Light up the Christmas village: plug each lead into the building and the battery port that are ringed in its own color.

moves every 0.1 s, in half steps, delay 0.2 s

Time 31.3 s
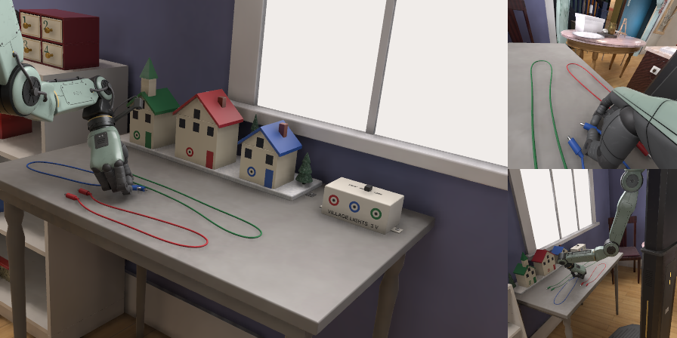C519 R434640585537592512507510401000t522543628i525569630m508552580r487549571e386570526

R500492502m500502499r500502499
hold
hold
R521498492500490500500
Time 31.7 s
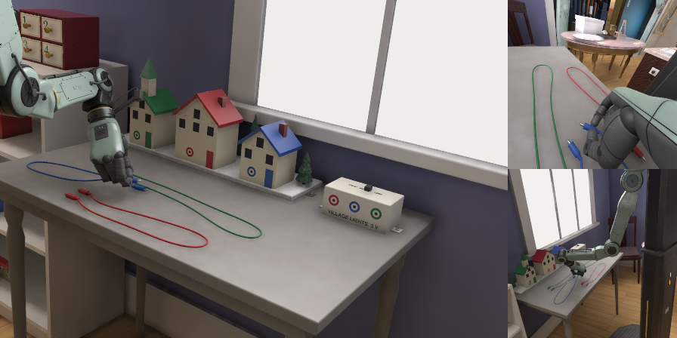C519 R434636585537592512507510401000t522543628i524569630m508553577r487551569e386570526

R542498485500482502500
R561498479500476502500t501504499i501496498r499500499
R573498477500470500500i501495498m500500499
R583496479498468500500t501505498i501494497
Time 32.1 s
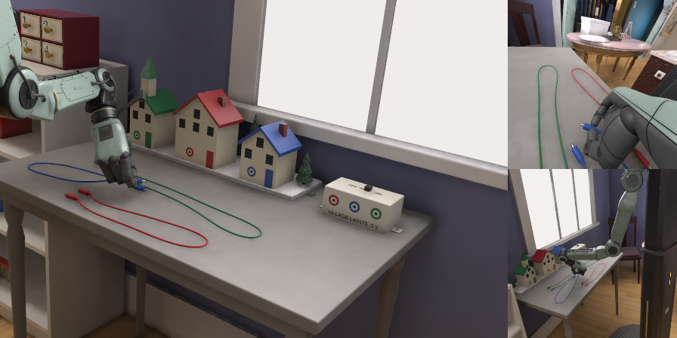C519 R438636584535592515513511401000t522543628i524569630m508554577r487551569e387571523

R589496484498466500500t501506497i501493496
R591496493500464498500t501507497
R592496501500464498500t502508497i502492496
R590496512500464498500r500501499
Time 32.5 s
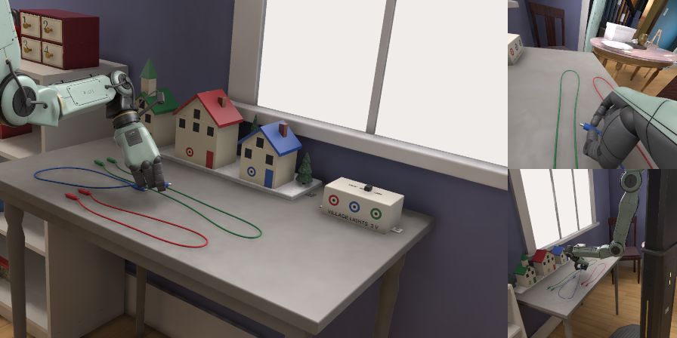C519 R458636580528593522539510409000t522544628i524568630m508554576r486551568e389572516

R587494525500464498500
R583494538500464498500i501491495
R579494547500464498500
R574496550498466498500
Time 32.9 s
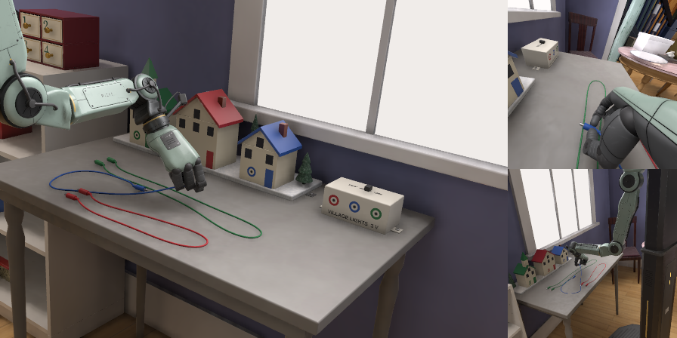C519 R475635583522593528560510420000t523544629i525568630m508554576r486552567e393571517

R568498551498468500500
R557500549500476500500
R544502544502486498500
R530504535502492498500
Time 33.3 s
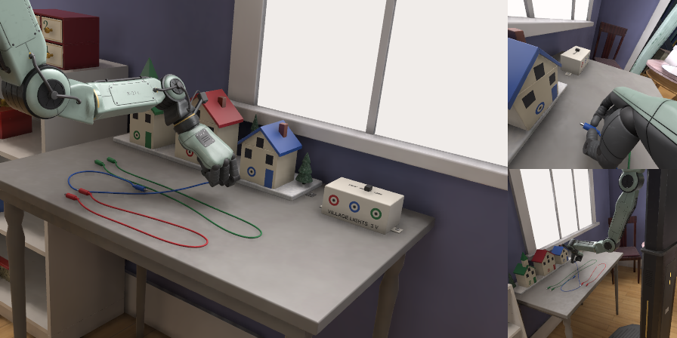C519 R492634594513594531580509440000t523544629i524568630m508554576r486552567e405566527

R517502525
R507500515
R504500507t501506497i502492495
Rt500504499i501495497m500500499
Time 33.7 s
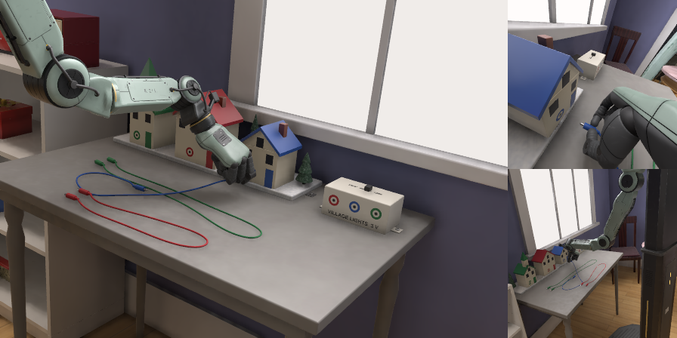C519 R498635601512594532583509444000t523544629i524568630m508554576r486552567e409563532

Rt500503499
Rm500500501r500499501
Ri501496497m500500501
R500498502
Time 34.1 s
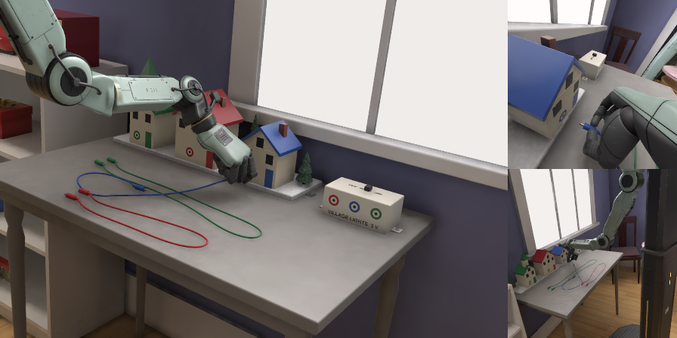C519 R498635602512594533583509444000t523544629i524568630m508554575r486552567e409563532

R506498509498502502500
R512498518
R515498523496502503500i501495498
R515498523495502503500
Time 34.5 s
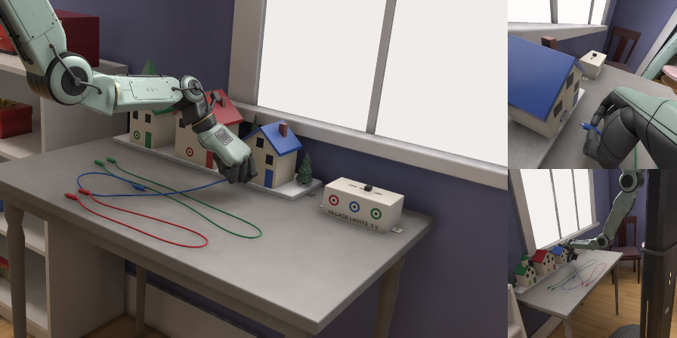C519 R499635603512594532582509443000t523543629i525569630m508554576r486551568e411561535

R515496521496502503500i501495497
R512498518498502502500
R509498514i500496497
R506498511
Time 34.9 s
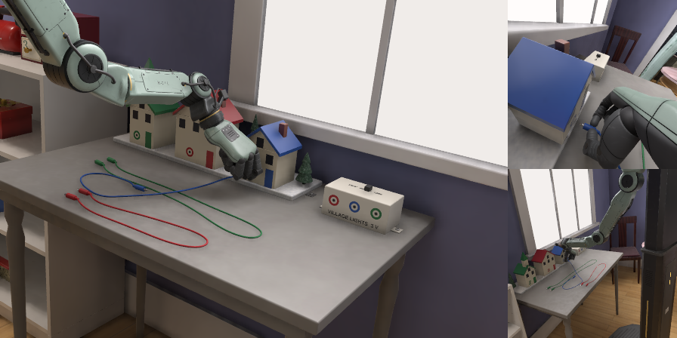C519 R502635608510595529581509442000t523543629i525568630m508554576r486551568e416556542

R506500509
R506500507
hold
hold
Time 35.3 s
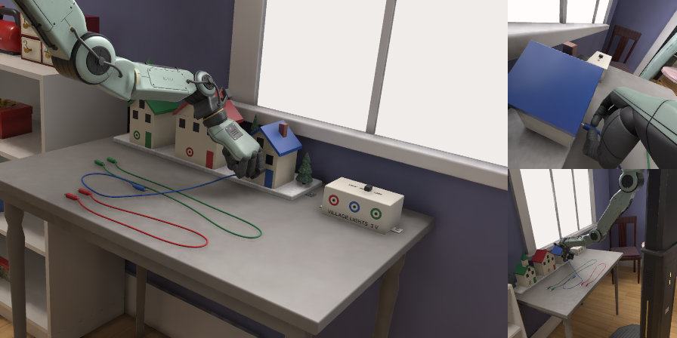C519 R504635610510595529581509442000t523543629i524569630m508554576r486551568e418554544

R500500500
hold
hold
Rt501504498i501494497m500500501
Rt502508497i502491495r501500501
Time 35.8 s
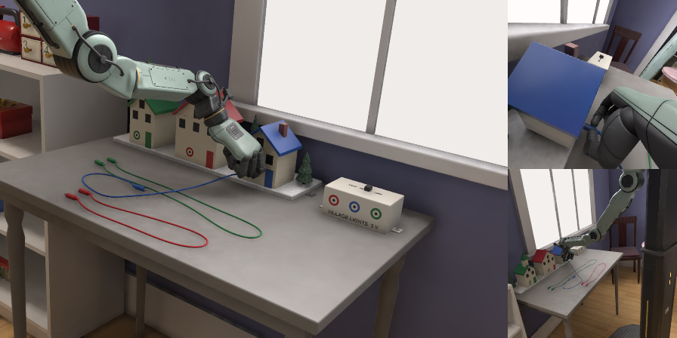C519 R504634610510595529581509442000t522543629i524569630m508554576r486551568e418553545

R503500504t502510495i502489493
R504500509m500500499r500501500
R507498513t502512495i503488493
R507498513t502514493i503485491r500500499
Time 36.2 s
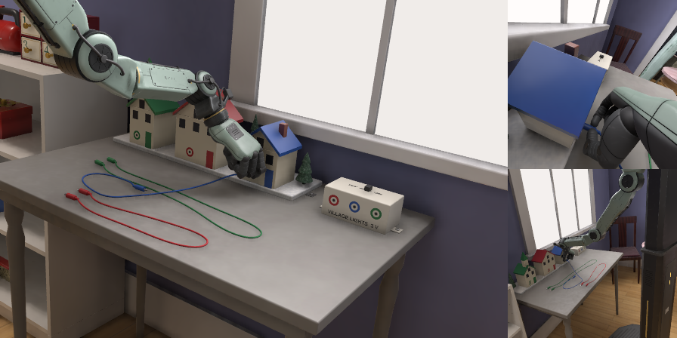C519 R504635611510595529581509442000t522544629i524568630m508554577r487551569e419553545

R509498514t503516492i503483490
R508498517t504518490i502481487
R506498517t505521488i501479485
R505498515t505524485i503477484
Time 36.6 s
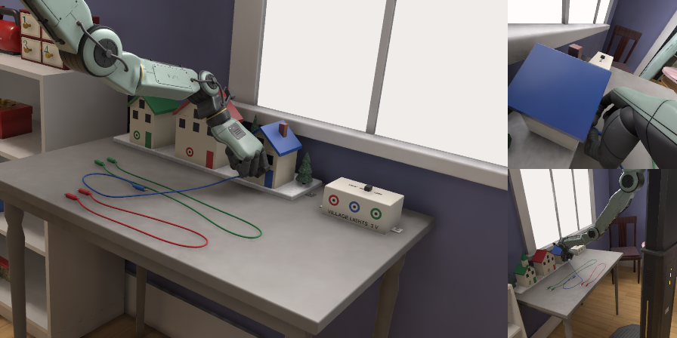C519 R506635612510595529581509441000t521544629i527569630m508554576r486551568e421551547

Ri504478485
Rt506525483i503480488
Rt504520487i503486493m500500499
Rt504521487
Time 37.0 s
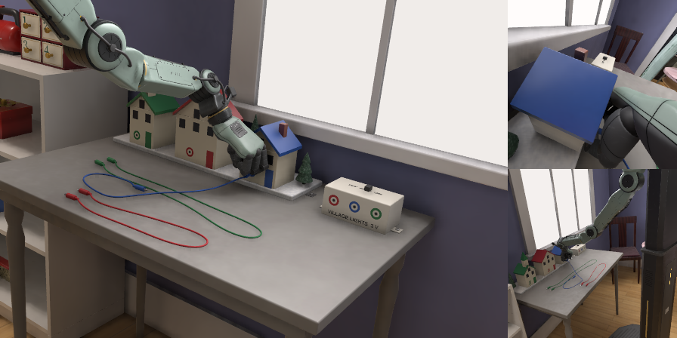C519 R506634615510595529581509442000t522548628i526562625m508554576r487551568e422548550

Ri503485492
R500502500t503520488
R500502498t503517490i503487493m500500501
Rt502514492i502489495m500500502r500500501
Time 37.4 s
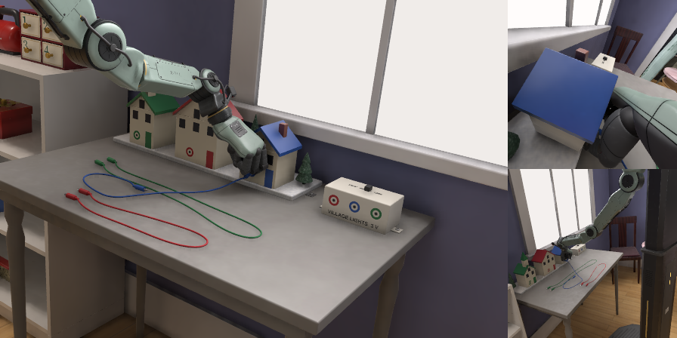C519 R506634615510595529581509442000t522549627i526562627m508554575r487551568e422548550

R500504498t502512493i502491496m500500503
Rt502510495i501493497m500499503r500499502
Rt501507497i500496499m500499503r500499503
Rt501505498i500497500r500499503
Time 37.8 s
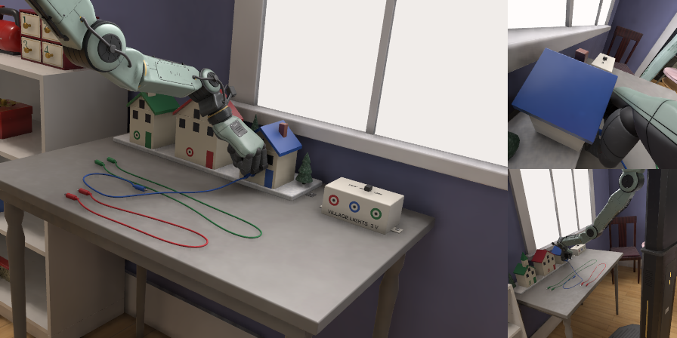C519 R506634614510595529581509442000t522549628i526562628m508554578r487551569e422549549

R500502500t501501498i500502501m500500502r500499504
R500500500t501493500i499509502m500498505r500499506
R500502498504500497500t501489500i498515502m500500509r500498507
R496504493509500492500t500489501i498514502r500499506
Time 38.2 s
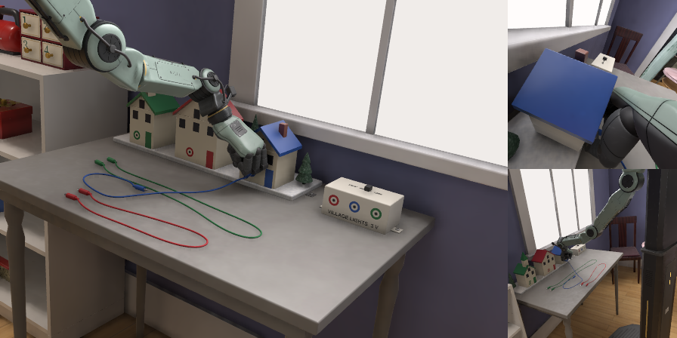C519 R506633614510595529581509442000t522546628i526564628m508552581r487549574e422549549

R495508487514500489500i498511502
R495508485518498488500t500497500i499504501m500500502
R495508487516498489500i499500500m500500501
R496506491512498491500i500498500
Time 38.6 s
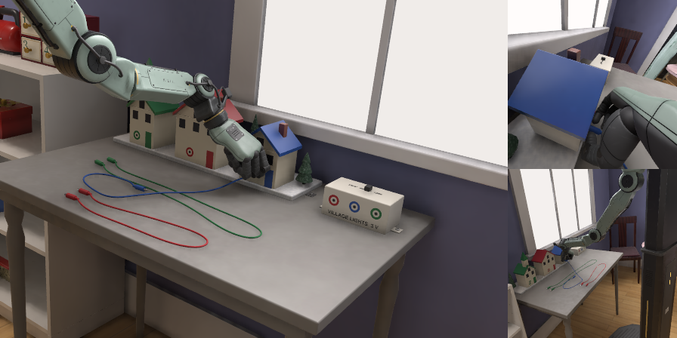C519 R506635613517591538582509443011t522536629i523579631m508552589r487548580e416556542

R499504494509498494500
R499504496504500497500
hold
hold
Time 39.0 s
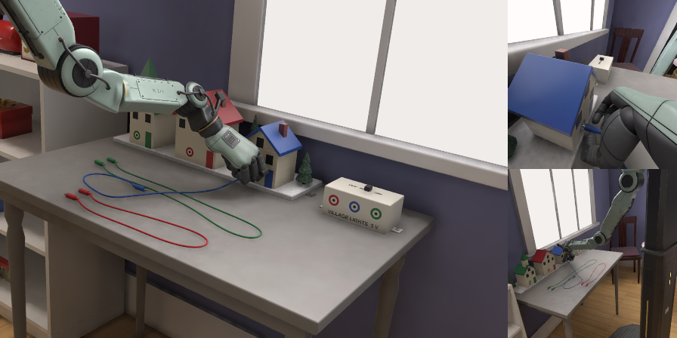C519 R505635611520587544583509445010t522535629i523577631m508552589r487548580e413560537

hold
R500502498505496497500
R499504496513492493500
R499506494516490490500
R501504496514490491500
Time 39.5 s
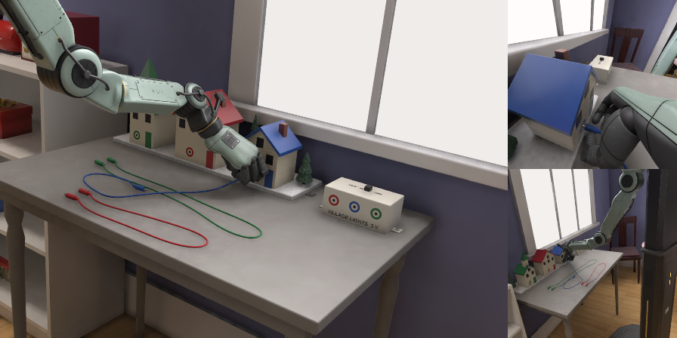C519 R505636612521587545583509446010t522535629i523577631m508552589r487548580e412560536

R502502498509494494500
hold
hold
R500500500
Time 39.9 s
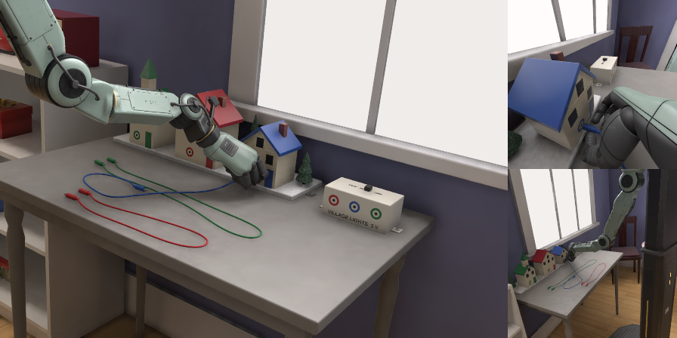C519 R505636611522580555587509452010t522535629i523577631m508552589r487548580e409564530

Rt500501500i500498500
Rt500504500i501495500
Ri501495500
Rt500504500i501495500
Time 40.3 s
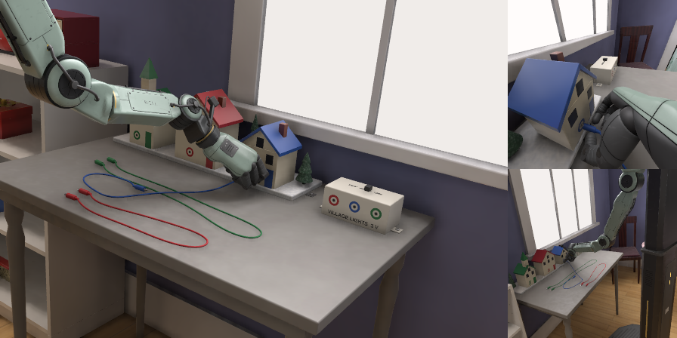C519 R505636611522580555587509452009t522536629i523576631m508552589r487548580e409564530

Ri501495500
Ri500495500
Rt500502500i500495500
Rt500504500i499500500
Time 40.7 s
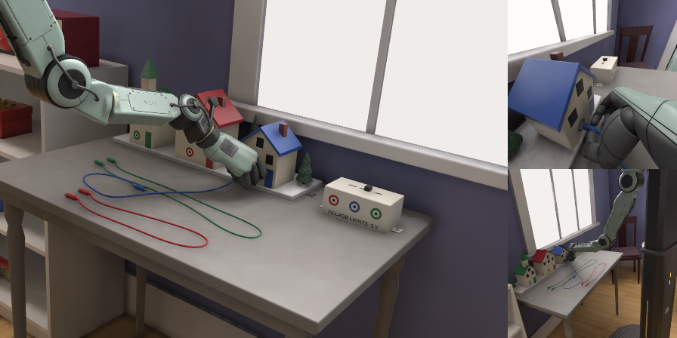C519 R505636611522580555587509452001t523540629i525569631m508552590r487548580e409564530

Rt500502498i501497498m500500499r500500499
Rt500505497i501494496m500500496r500500496
Rt501507496i502491495
Rm500500496r500500496
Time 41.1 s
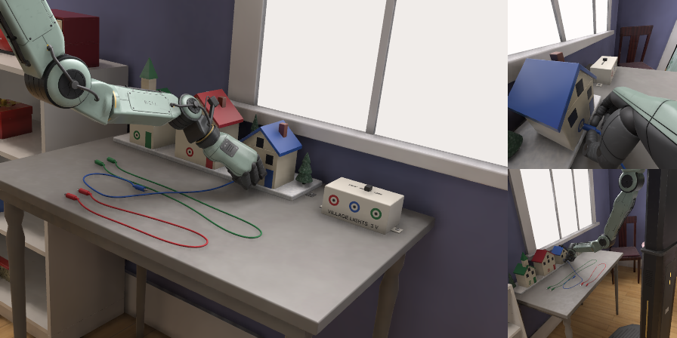C519 R505636611522580555587509452000t522541629i525568631m508552589r487548579e409564530

Rt501508496i502492496m500500496r500500497
Rm500500496r500500497
Rt500508497i501491496m500500496r500500497
Rm500500496r500501497
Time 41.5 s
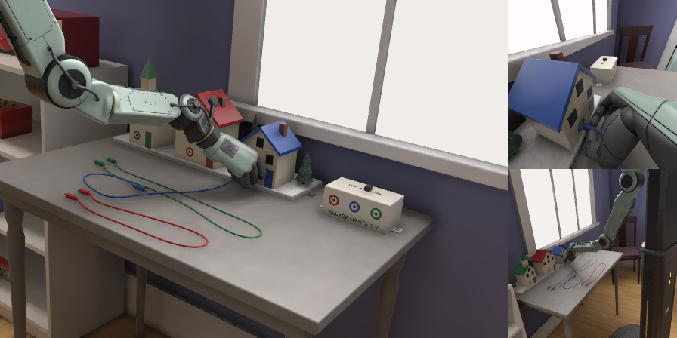C519 R505636611522580555587509452000t523542628i525567630m508553583r487549574e409564530

R498500500498500500500t501510496i502489494m500500496r500501497
R498498500491504506500t502517491i504483489m500501497
R498494502484510511500t503522487i505478485m500501498r500501498
R497492505480512514500r500501498
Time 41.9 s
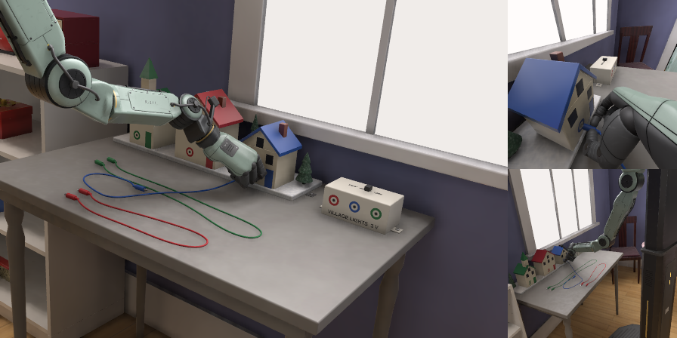C519 R505636611522582552586509450000t523543628i525567631m508553578r487550570e410563532

R496492503480512514500t503523487i505477484m500501499r500501498
R498494502486508511500r500501498
R498496502491504506500m500500499
Rt504523487
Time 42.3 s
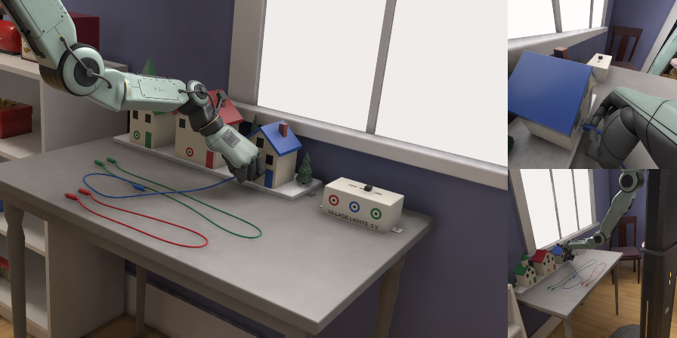C519 R505635611517590540581510442000t522543628i525567631m508554577r487551568e415558539

hold
hold
R501500504
R504500507
